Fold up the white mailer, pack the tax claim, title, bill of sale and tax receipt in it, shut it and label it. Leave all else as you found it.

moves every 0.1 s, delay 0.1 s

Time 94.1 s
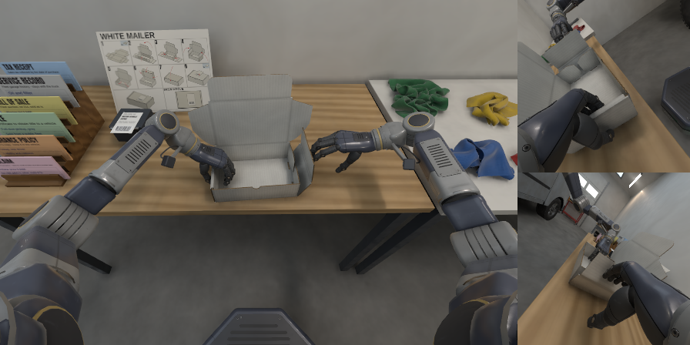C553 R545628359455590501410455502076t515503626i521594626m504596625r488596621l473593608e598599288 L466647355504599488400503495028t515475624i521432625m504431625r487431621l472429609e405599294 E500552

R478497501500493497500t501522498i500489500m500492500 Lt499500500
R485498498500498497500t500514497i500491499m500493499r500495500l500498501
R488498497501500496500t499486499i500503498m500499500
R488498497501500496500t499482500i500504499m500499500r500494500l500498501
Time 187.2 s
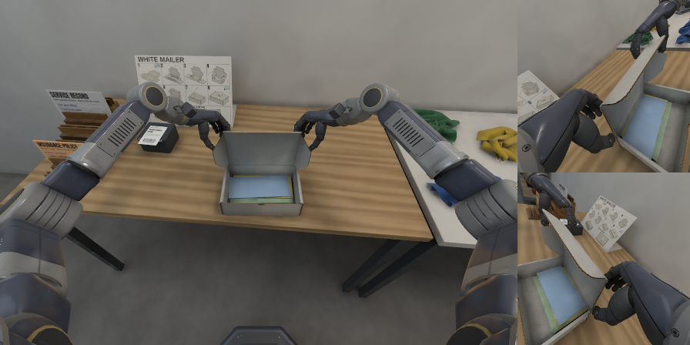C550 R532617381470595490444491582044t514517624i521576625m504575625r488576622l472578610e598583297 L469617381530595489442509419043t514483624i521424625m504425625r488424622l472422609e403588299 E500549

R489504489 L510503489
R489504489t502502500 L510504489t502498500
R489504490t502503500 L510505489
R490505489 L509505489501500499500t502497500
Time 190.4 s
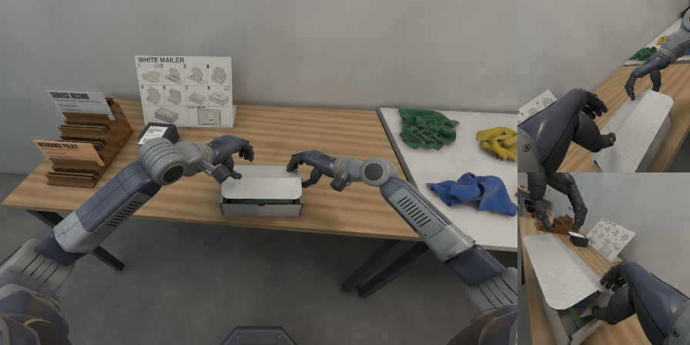C550 R527634362455588512448462577043t515518624i521576626m504576625r488576622l472578610e604608270 L490613353531593521456534417043t515482624i521424625m504424625r488424622l472422610e398606281 E500549

L557503483504483509500e559495548
L553505483504485508500e561488543
Rt501504500 L538512489504489506500e547494524
Ri499495499 L521518496503494504500e526502507
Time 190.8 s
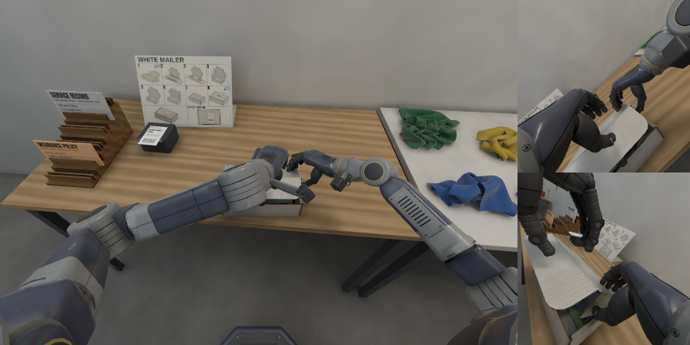C550 R527634362454588512448462577043t515517624i522576625m504576625r488576622l472578610e603608270 L513616346513594531471534411043t515482624i521424625m504424625r488424622l472422610e422605300 E500549

L507517499502498501500e508506499
L500513500
L498510501502500499500
R503499504499500499500t502502500i500497500m500502500r500502500l500502500 L499508501
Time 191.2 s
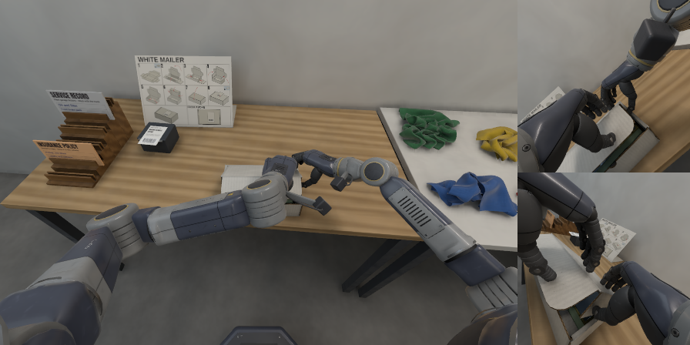C550 R527634362455588512448462576043t514518624i521576625m504576625r488576622l472578610e604608270 L517623347510593535474537411043t515482624i521424625m504424625r488424622l472422610e428607301 E500549

R513497521498499497500 L499505500501500500500
R521498538497498495500t502499500i500501500m500503500r500503500l500503500 L499502500
R520508549496498493500t500497500i500505500 Lt500501500
R515522550495499492500t499494500i500507500m500503500r500503500l500503499e477481546
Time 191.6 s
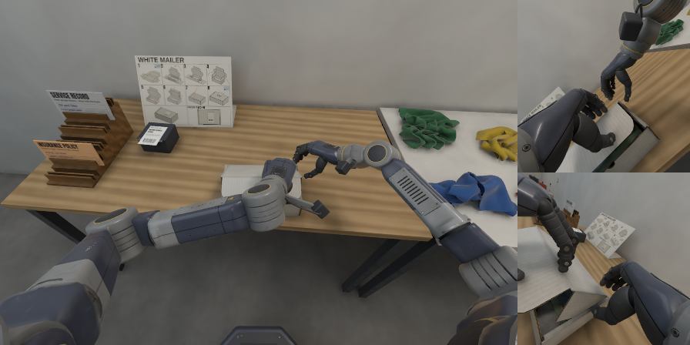C550 R534634374459591508444468577043t516518624i521574625m504578626r488579622l472581610e602604278 L516624347510593536474537411042t515482624i521424625m504424625r488424622l472422610e428608300 E500549

R505538535496499493500e473491536
R496545518497499494500
R490535504 Lt499500500
R488519497500500498500
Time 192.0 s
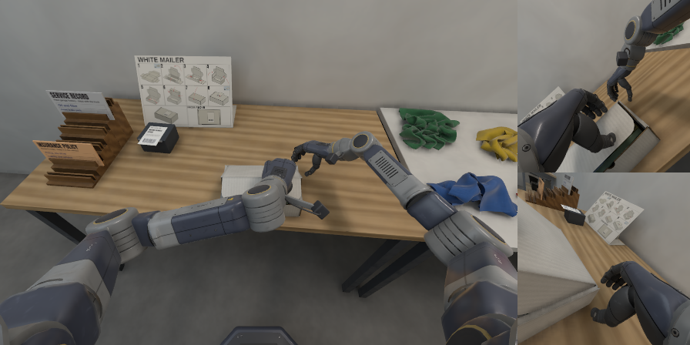C550 R535651386468595501440479577052t516513624i521580625m504581626r488581622l472583609e592600293 L516625347510593536474537411043t515482624i521424625m504424625r488424622l472422610e428608300 E500549

R493508496
R497502498
hold
hold
hold
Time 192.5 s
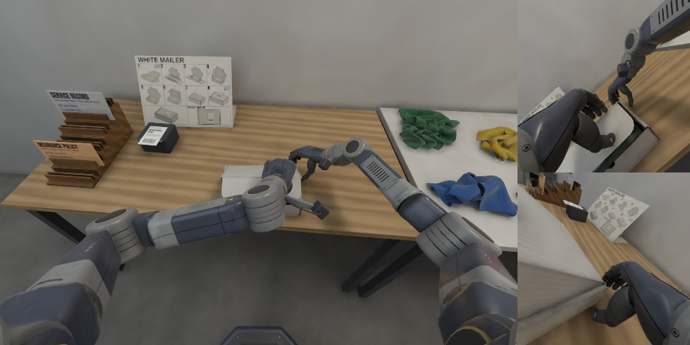C550 R533655386469595501440479577052t516513624i521580625m504581626r488581622l472583609e589602293 L516625347510593536474537411043t515482624i521424625m504424625r488424622l472422610e428608300 E500549

hold
L499500500
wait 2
R499499498 L499500500501500499500
R499499495 L499501502504500498500
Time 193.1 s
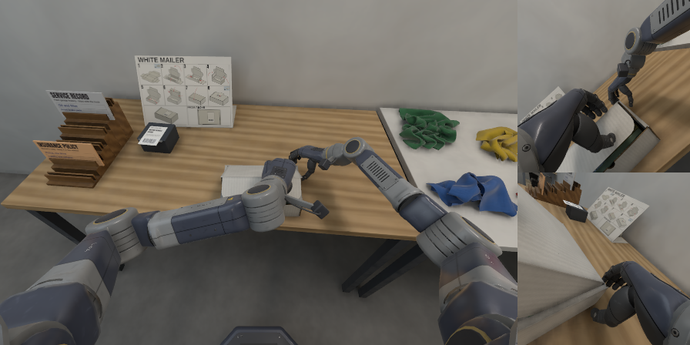C550 R533655386469595501440479577052t516513624i521580625m504581626r488581622l472583609e589602293 L516625347510593536474537411043t515483624i521424625m504424625r488424622l472422610e428608300 E500549

R500499492 L498502503508500498500
R500499492 L498503504509500498500
R499499492 L498504505509500497500
R499500495500501500500 L499507505508500497500
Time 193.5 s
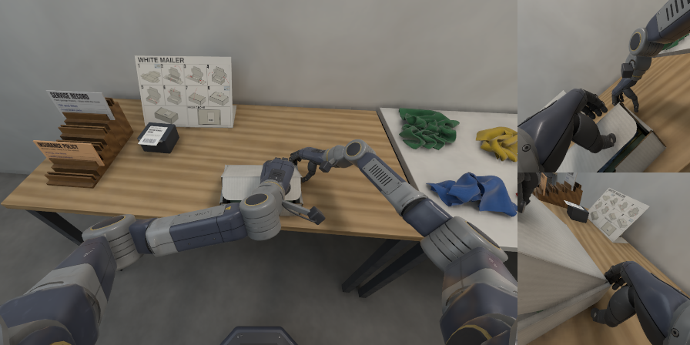C550 R533654383469595501440479577053t516513624i521581625m504581626r488581622l472583609e591603292 L516625349513588545475547415044t515484624i521424625m504424625r488424622l472422610e426610298 E500549

R499500497 L499508504508500498500t500498500
L499509503508500498500t500497500
L499510502508501497500t500497500
Ri501497501 L499509504507501498500
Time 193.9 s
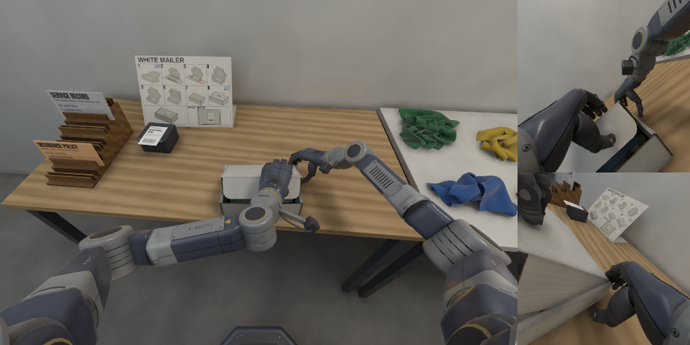C550 R533654383469595502441479578054t516513624i520583625m504581626r488581622l472583609e592604290 L516629351516582555477558422044t514483624i521424625m504424625r488424622l472422610e424614293 E500549

L499507506505500499500
Ri501496500 L499506508505500498500e499500499
L499505507505500498500t501498500
R499500498500499500500i501495500 L499503505
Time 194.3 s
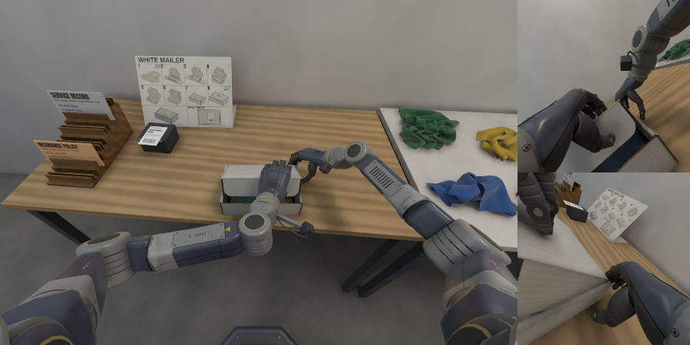C550 R533654383469595502441479578054t515513624i521583626m504581626r488581622l472583609e592604291 L516631354519576562478565427043t514482624i521424625m504424625r488424622l472422610e422616291 E500549

hold
R499500498 Lt501498500
Ri501494500
Ri501494499 L499501501
L500504502501499500500
L500506503502499499500
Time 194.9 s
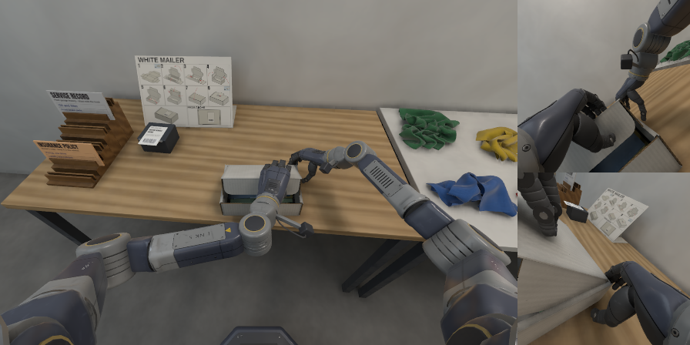C550 R533654383469595502441479578054t515513624i521582626m504581626r488581622l472583609e592604290 L516632355519576563478565428043t515482624i521424625m504424625r488424622l472422610e422616290 E500549

Ri501494500 L500508501
L499510498t500498500
L499511497
Ri501493499 L499511497499499501500
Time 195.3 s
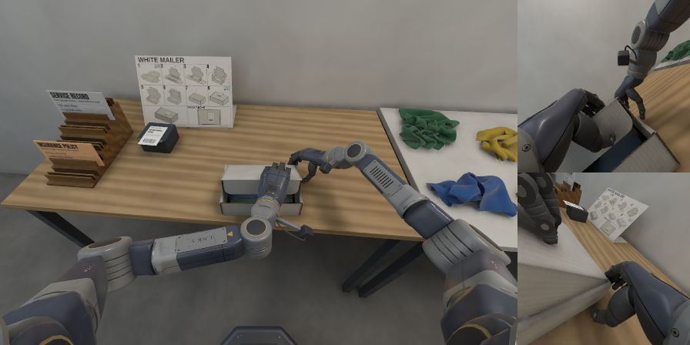C550 R533654383469595502441479578054t515513624i521582625m504581626r488581622l472583609e592604290 L516635355519574564479567429043t516482624i521423625m504424625r488424622l472422610e423617289 E500549

L499511497
L499510497499500500500t499498500i500502500
L499507499
Li500503500
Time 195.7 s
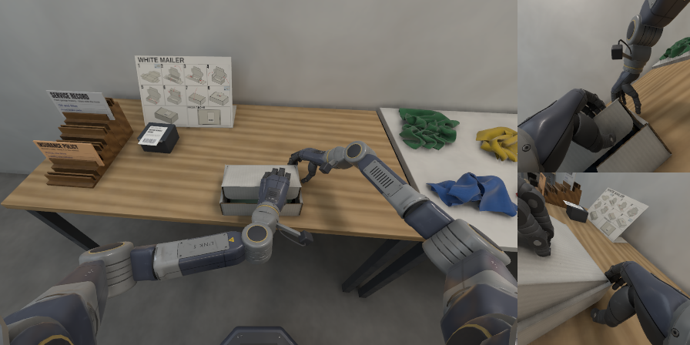C550 R533654383469595502441479578053t515513624i521581625m504581626r488581622l472583609e591604290 L516639353519575563479566428045t516483625i521423625m504424625r488424622l472422610e423619287 E500549

Ri501493500
Lt499496499i500504500
L499501500499500501500t499501499i500499500m500496500r500495500l500495500
L499501498496500502500t498508499i501490500m499488500r500489500l501492500
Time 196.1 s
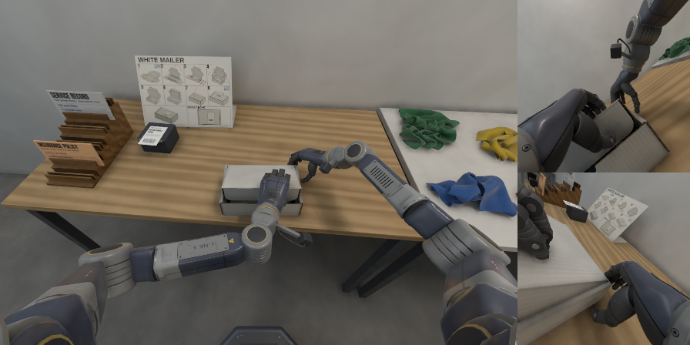C550 R533654383469595502441479578053t515513624i521581625m504581626r488581622l472583609e592604290 L516639353519575563479566428046t516484624i521423626m504424625r488423622l472422610e423619287 E500549

L499501496493500502500t498509500i501489500m499487500
L499500495491500503500t498509500i500491499m500493500e502494509
L500500494491500503500t499507500i500498500m500499500l500498500e502493510
Ri499499500 L500500494491500503500l500498500
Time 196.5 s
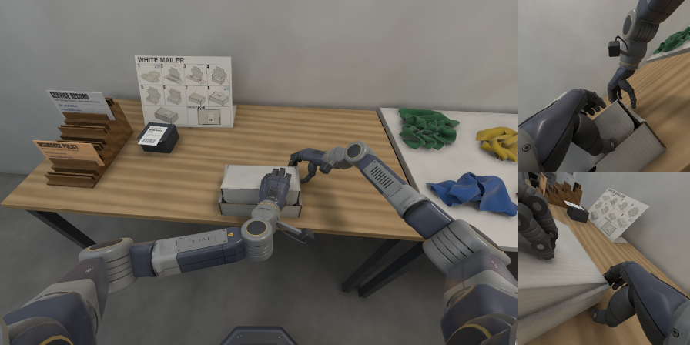C550 R533654382469595501440479578050t515513624i522575625m504581626r488581622l472583609e592604290 L516640351516582555477557421064t514491624i521412625m504412625r488413622l473414610e423618289 E500549

Ri499503500 L500501494492500502500t500505500m500501500l500497500
Ri499504500 L500504494493500502500t501500500
Ri500505500 L500508493494500502500t501498500i499503500
L500510494495501501500t501497500m501502500
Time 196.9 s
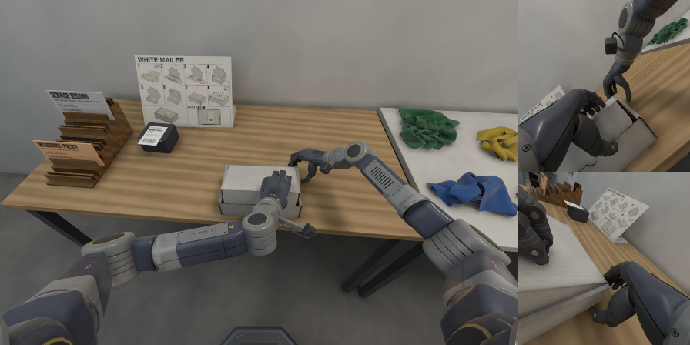C550 R533655382469595501440479578052t515513624i521578625m504581626r488581622l472583609e592604290 L516641349513588545475547415070t514496624i521410625m504411625r488413622l473412609e424616291 E500549

L500511494496501501500i500505500
L500512495496500501500i500505500m501503500
L500513496496500501500i500505500
L500512497496500501500m500504500
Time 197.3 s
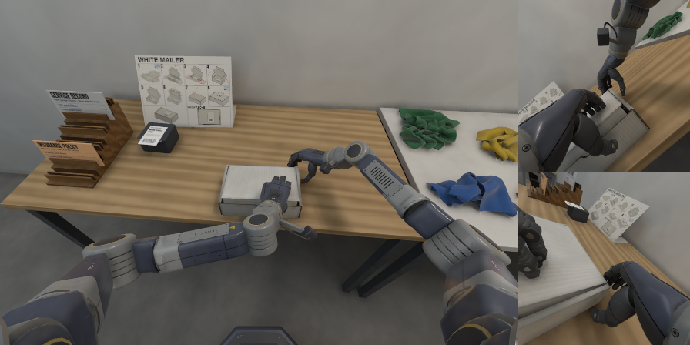C550 R533654382469595501440479577053t515513624i521580625m504581626r488581622l472583609e592604290 L516647347512591539474541412066t515494624i521413625m504411625r488413622l473412610e425617290 E500549

L500511497497500501500
L499507498498500501500m500504500
L499503499m500505500
L499501499
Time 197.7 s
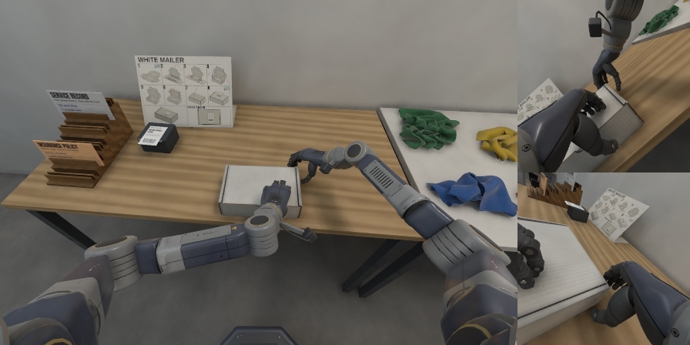C550 R533654382469595501440479577053t515513624i521580625m504581626r488581622l472583609e592604290 L516650346511593536474538411065t515494624i521415625m504411625r488413622l473412610e425618290 E500549

hold
R501496500500501500500t500501500i500499500m500499500r500499500l500499500 L498498498t500498500m500506500r500502500l499501500e498496504
R509479503502505499500t500506500i500497500m500498500e512489498 L494479495t500495500i500503500m500502500e494492507
R519459504504509497500t500504500m500497500r500497500l500497500e523480494 L486459493499500500500t500490500i500505500m500502500r500504500l499503499e489489507
R522445497506512496500t500504500m500498500e531474489 L469453494t500485500i500508500m500502500e474487501
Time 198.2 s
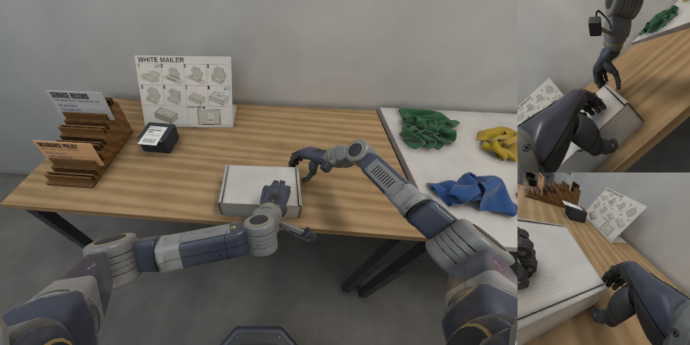C550 R534651383469595503443479579050t515514624i521579625m504580626r488580622l472582609e594602290 L515646345511593536474538411061t515492624i521416625m504415625r488414622l473416610e424616291 E500549

R519440487506513495500i500497500m500497500r500497500l501496500e533471483 L453458497499501500500t500498500i500503500m500504500r500503500l500497499e460486492
R514449469506514495500t500503500i500498500m500499500r500497500e533477472 L443466500t500502500m500505500r500504500l500502499e452485483
R510463453506514496500i500498500m500497500r500497500l500496500e530489461 L439472503t500501500i500502500m500503500l500504500e450482476
R507475441506513496500t500502500m500498500r500497500 L437477504499500501500m500505500r500505500e450480470
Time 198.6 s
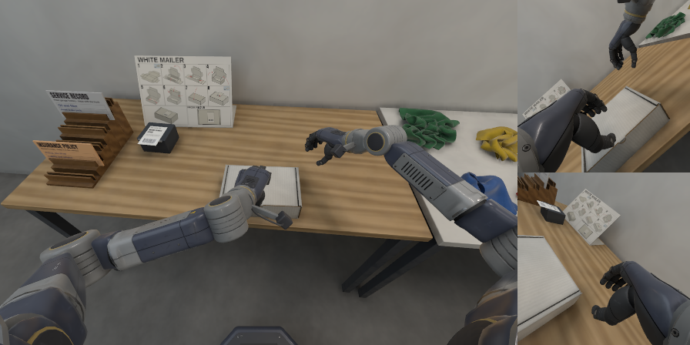C550 R544628378478596518457475587043t516518624i521576625m504577626r488577622l473578609e609591281 L497628344511593535473536411049t515484624i521422625m504418625r488418622l472415610e408610287 E500549

R506482435505513496500t500506499i500496500m500497499r500496500l500497500 L436480503i500501500m500501500r500506500l500506500e451476464
R505487438505512497500t499499500i500499500m500499500 L435484503t500493500i500503500m500502500l500505500e453474456
R504489447504511497500t500504500i500498500m500498500 L434488503499501500500t500496500i500505500m500505500r500505500l500504500
R502492464502507498500t500500501i500499500m500498500 L443491503t500497500r500503500l500503500
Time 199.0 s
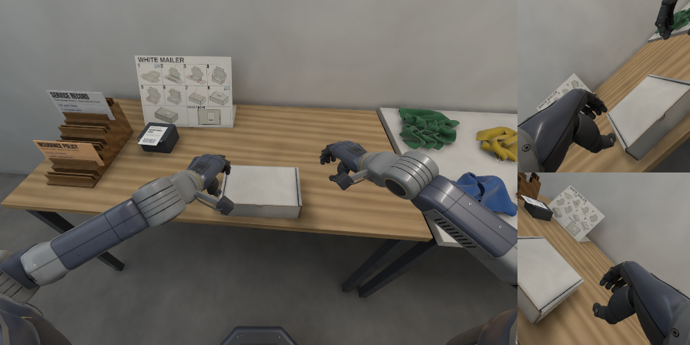C550 R548619353488595530473468591036t515522624i521573625m504574625r488573622l472575609e616595259 L469620346510593534472536411044t515481624i521424625m504421625r488425622l472423609e387600271 E500549

R501496481501503499500t500503500i500498500m500499500 L455494503m500505500l500502500
R501500493t500499500m500499500 L473497502t500496500i500502500m500500499
R500501498499501500500 L489498501t500499500i501500500m500502500
Li500499500m500501500
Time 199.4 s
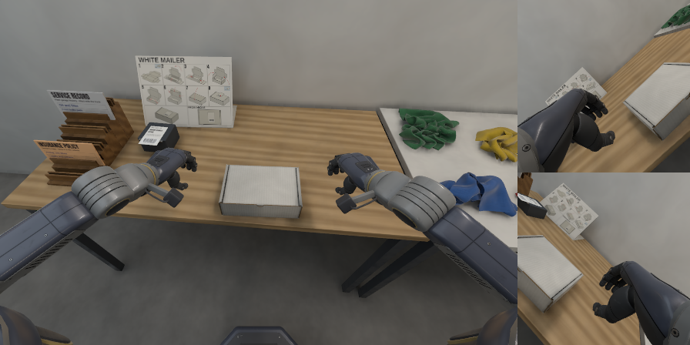C550 R549616343493594534479465591034t515523624i521572625m504573625r488572622l473574609e616600252 L450617348511594533471535411035t515478624i521429625m504427625r488428622l472426609e378591256 E500549

Lt500502500i500499500
L500500498
hold
hold
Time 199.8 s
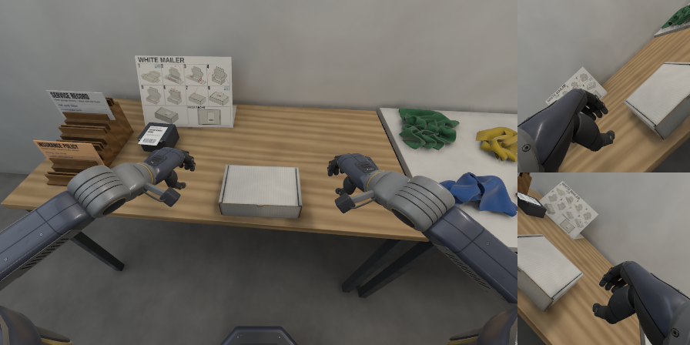C550 R549616343493594533480466592035t515522624i521572625m504572625r488572622l473574609e615600252 L449617347511594533472535411035t515478624i521428625m504428625r488428622l472426609e377591255 E500549

hold
R501500500
R501501499
hold
R500500499
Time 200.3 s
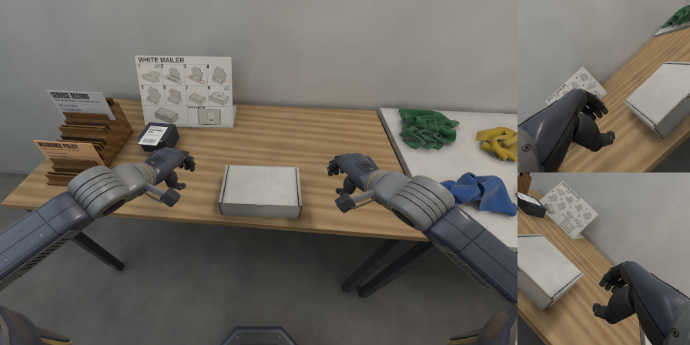C550 R549617343493594533480466592035t515522624i521572625m504572625r488572622l473574609e615600251 L449617347511594533472535411035t515479624i521428625m504428625r488428622l472426609e377591255 E500549

hold
hold
B500502500
B502510499
L500500499 B505521497
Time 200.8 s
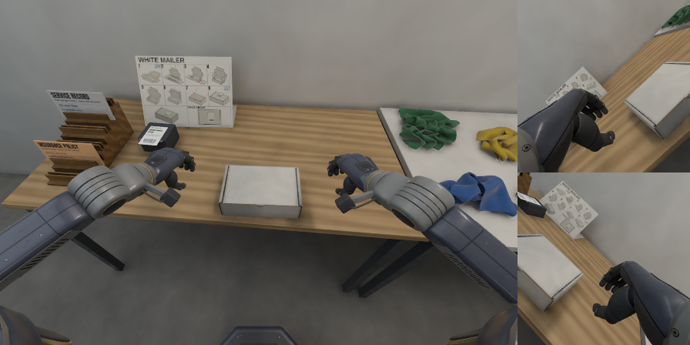C550 R549617343493594533480466592035t515522624i521572625m504572625r488572622l473574609e615600252 L449617347511594533472535411035t515479624i521428625m504428625r488428622l472426609e377591255 E500549

B507533496
B509543495
B510551495
L498499499500500500500 B511557494
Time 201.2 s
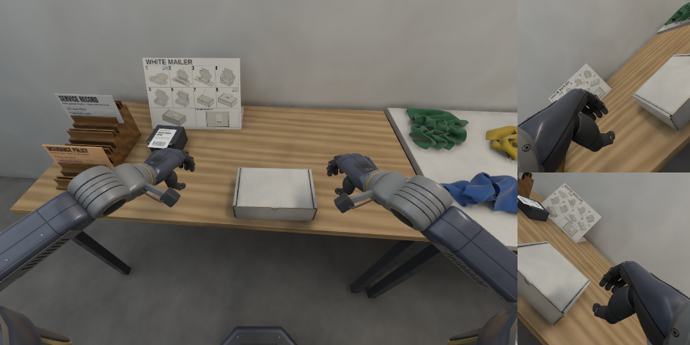C550 R548617343493594533480466592035t515522624i521572625m504572625r488572622l473574609e617600252 L448617348511594533472535411035t515479624i521428625m504428625r488428622l472426609e379591255 E500549

B512561493
B513562492
B513562493
B513559494
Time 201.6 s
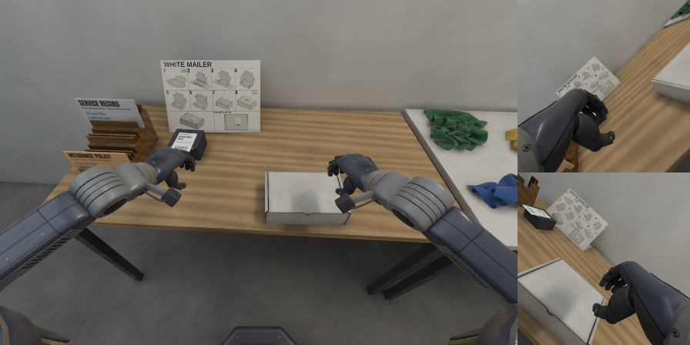C550 R549617343493594533480466592035t515522624i521572625m504572625r488572622l473574609e619600251 L449617348510594533472535411035t515479624i521428625m504428625r488428622l472426609e381591255 E500549

B512554494
B510548494
B507539495
B505529497
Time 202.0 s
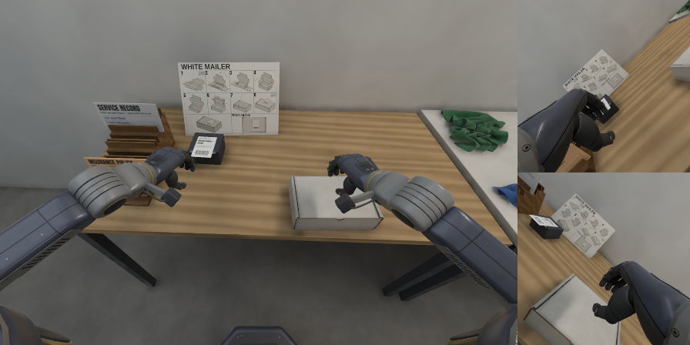C550 R549617343493594533480466592035t515522624i521572625m504572625r488572622l473574609e616600251 L450617347511594533472535411035t515479624i521428625m504428625r488428622l472426609e379591255 E500549

B503517498
hold
hold
hold
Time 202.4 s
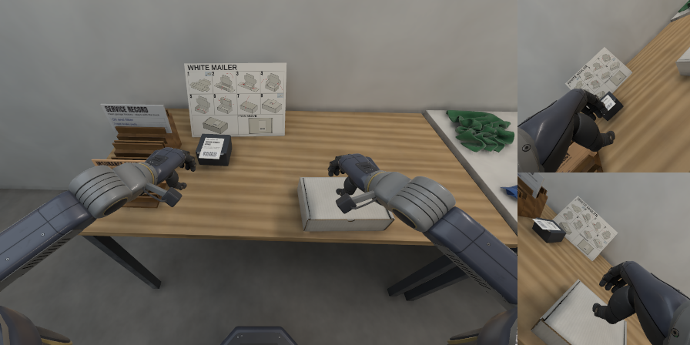C550 R550617343493594533480466592035t515522624i521572625m504572625r488572622l473574609e616600251 L450617347511594533472535411035t515479624i521428625m504428625r488428622l472426609e378591256 E500549

hold
hold
hold
hold
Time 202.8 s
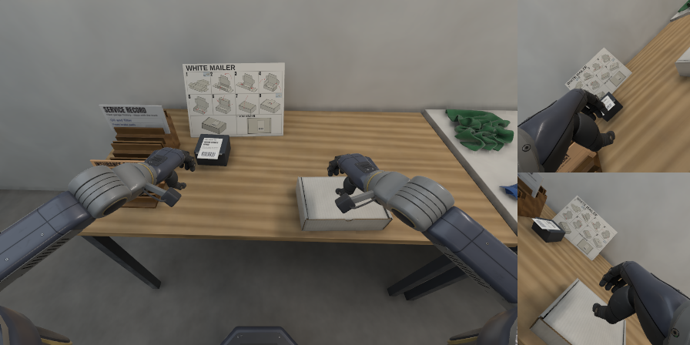C550 R549617343493594533480466592035t515522624i521572625m504572625r488572622l473574609e615600252 L449617347510594533472535411035t515479624i521428625m504428625r488428622l472426609e378591256 E500549

hold
L501501502501499500500
L500508520505497499500
L499516540509494498500r500499500l500499500
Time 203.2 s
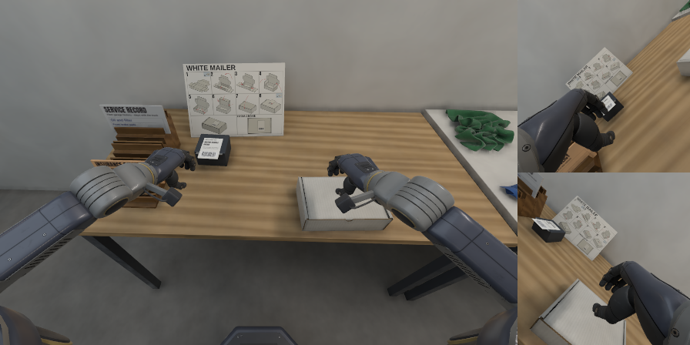C550 R549617343493594533480466592035t515522624i521572625m504572625r488572622l473574609e615600252 L449618352510593536474538411035t515479624i521428625m504428625r488428622l472426609e379594257 E500549

L498522553512491498500
L498526557514490498500t500501500i500499500m500499500e538546517
L500534551515490497500
L501540541514490497500
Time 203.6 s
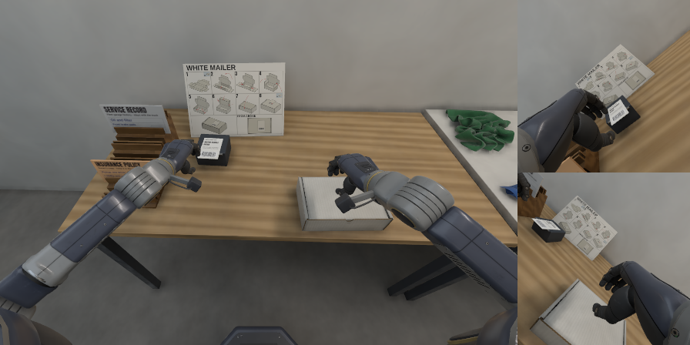C550 R549617343493594533480466592035t515522624i521572625m504572625r488572622l473574609e615600251 L448628373508585552485552416036t515479624i521428625m504427625r488427622l472425609e389608263 E500549

L501539524511492498500
L501531510508495499500
L500517502
L500506499
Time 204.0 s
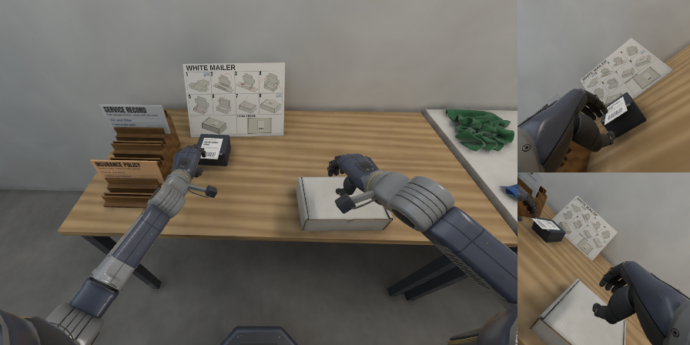C550 R549617343493594533480466592035t515522624i521572625m504572625r488572622l473574609e615600251 L448642383504577563495564423037t515479624i521427625m504427625r488427622l472425609e411627260 E500549

hold
hold
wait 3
L499498499
hold
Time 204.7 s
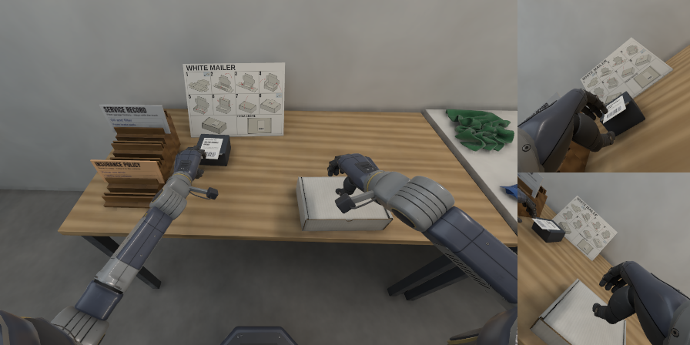C550 R549617343493594533480466592035t515522624i521572625m504572625r488572622l473574609e615600251 L448643383504577564495564423037t515479624i521427625m504427625r488427622l472425609e413628259 E500549

hold
hold
L504507511t500499500i500501500m500501500r500501500l500501500
L507513523
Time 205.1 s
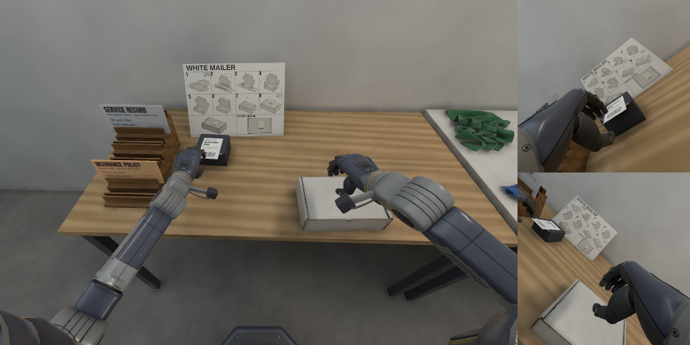C550 R549617343493594533480466592035t515522624i521572625m504572625r488572622l473574609e615600252 L448643384504577564495564423037t515479624i521427625m504427625r488427622l472425609e413628259 E500549

L506510526
L503504524t500496500i500504500m500504500r500504500l500504500
L502501517t500495500i500505500m500505500r500505500l500505500
L501499509i500505500m500505500r500505500l500505500
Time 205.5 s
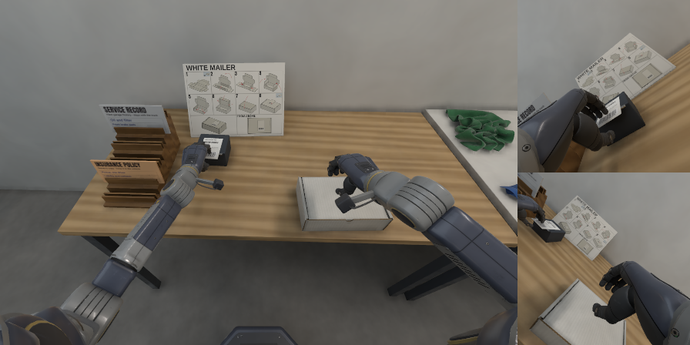C550 R549617343493594533480466592035t515522624i521572625m504572625r488572622l473574609e615600251 L451647395504577564495564423029t515476624i521431625m504431625r488431622l472429609e417626270 E500549

L500498503t500496500i500505500m500505500r500505500l500505500
Lt500496500i500505500m500505500r500505500l501505500
Lt500496500i500505500m500505500r500505500l501506500
Lt500496500i500505500m500505500r500505500l500506500
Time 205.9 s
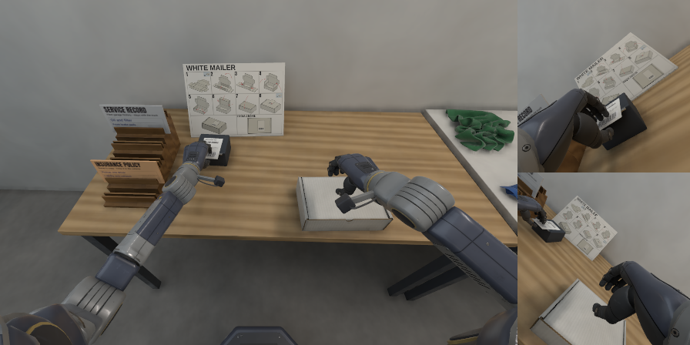C550 R549617343493594533480466592035t515522624i521572625m504572625r488572622l473574609e615600251 L451647397504577564495564423020t515471624i521437625m504436625r488436622l472434609e417626271 E500549

Lt500496500i500505500m500505500r500505500l500505500
Lt499496500i500505500m500505500r500505500l500505500
Lt499496500i500506500m500505500r500505500l500506500
Lt500496500i500506500m500505500r500505500l500506500
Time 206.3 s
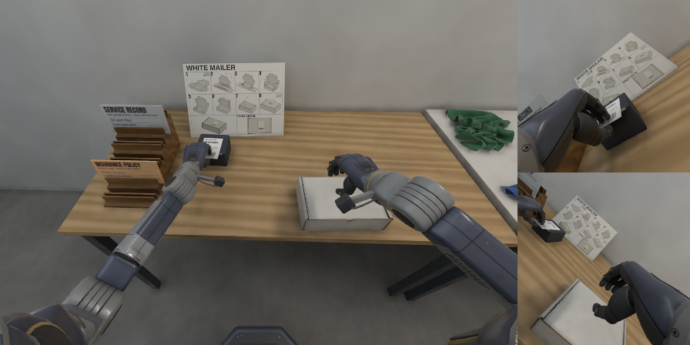C550 R549617343493594533480466592035t515522624i521572625m504572625r488572622l473574609e615600251 L451647397504577564495564423010t515467624i521443626m504442626r488443622l472441609e417626271 E500549

Lt500494500i500506500m500500499r500505500l500505500
Lt500496499i500502499m500502499r500506500l500504500
Lt501492498i500504498m500503499
Lt501491497m500503499
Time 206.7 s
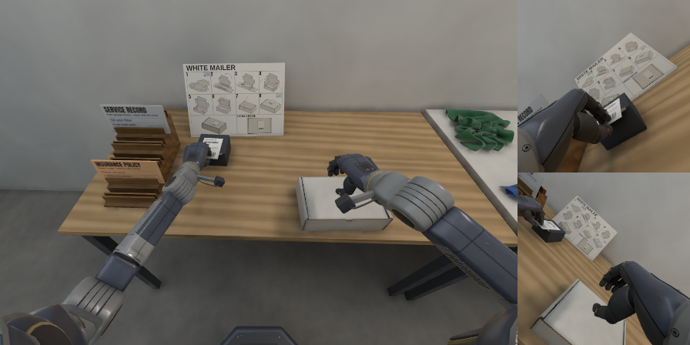C550 R549617343493594533480466592035t515522624i521572625m504572625r488572622l473574609e615600252 L451647397504577564495564423007t515467625i521446626m504444625r488449622l472448610e417626271 E500549

Lr500502499
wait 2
Li499503498
Lt501489497i499505498m500503499l500501500
hold
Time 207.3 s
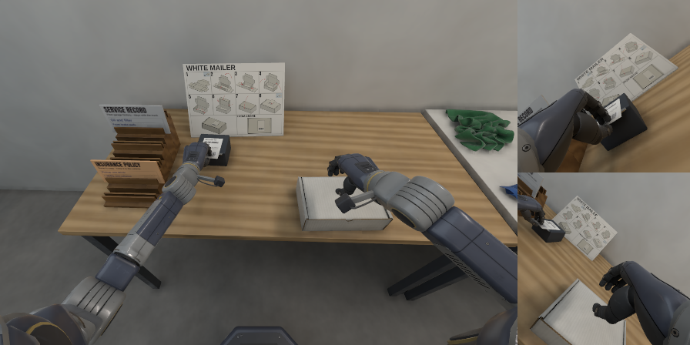C550 R549617343493594533480466592035t515522624i521572625m504572625r488572622l473574609e615600252 L451646397504577564495564424005t515466625i521447625m504445625r487449622l472448609e417626271 E500549

Lt501487496i500505499m500504499
hold
L499501500500500500500
L499499500501500500500
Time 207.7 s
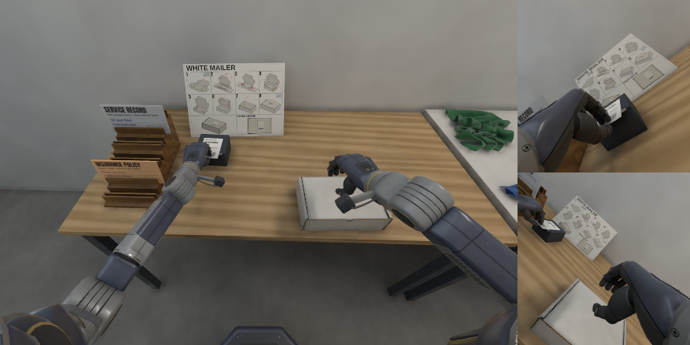C550 R549617343493594533480466592035t515522624i521572625m504572625r488572622l473574609e615600252 L451646397504576564495564424003t515465625i521448625m504445625r487449622l472449609e417626271 E500549

L499496499
L499493499502500499500
L499492499502500499500t501491497i499506497r501503499e498499500
L499489497503500500500t500491498i499508497m500503499l500501500e500501498
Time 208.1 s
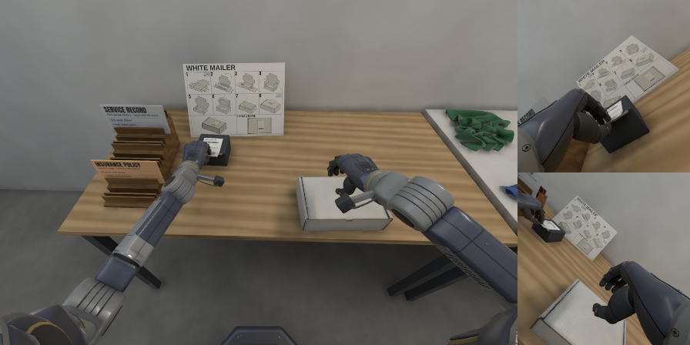C550 R549617343493594533480466592035t515522624i521572625m504572625r488572622l473574609e615600252 L451644397504575566495566425000t515462624i521448626m504447625r487450622l472449609e418627270 E500549

L499485495505500500500e504504494
L500484494506500499500e506506492
L500483495506500499500e507505493
L499482494506500500500e507506491
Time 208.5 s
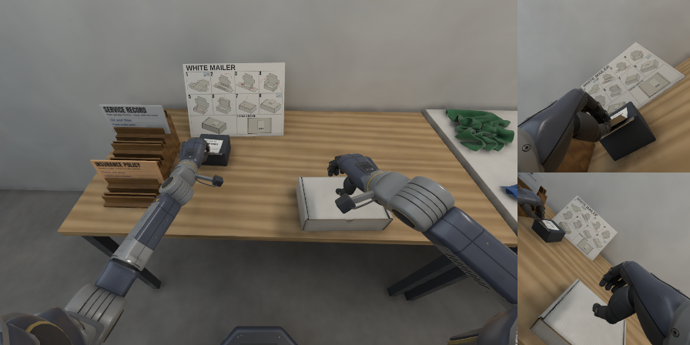C550 R549617343493594533480466592035t515522624i521572625m504572625r488572622l473574609e615600251 L451638395505570572495572431000t515460624i520449625m504448625r488452621l472450609e419628267 E500549

L498480492507500500500e507506489
L499480490507500499500e507506489
L498478487506499499500
L498480477499499500500
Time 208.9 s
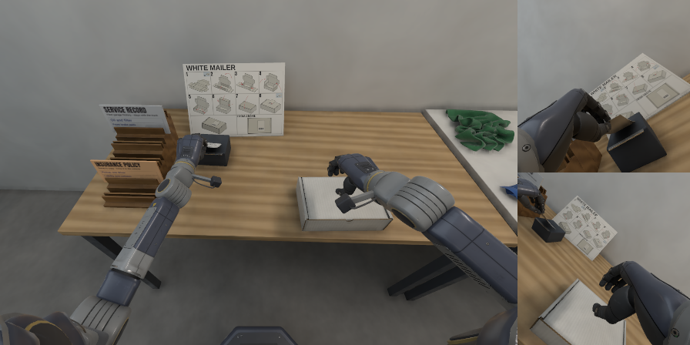C550 R549617343493594533480466592035t515522624i521572625m504572625r488572622l473574609e615600251 L450630393505563577495578437000t515460624i520449625m504448625r488452621l472450609e422631263 E500549

L498483466492499500500e475494485
L497485456487498500500
L498482446482498501500
L498480439479498501500e471487489
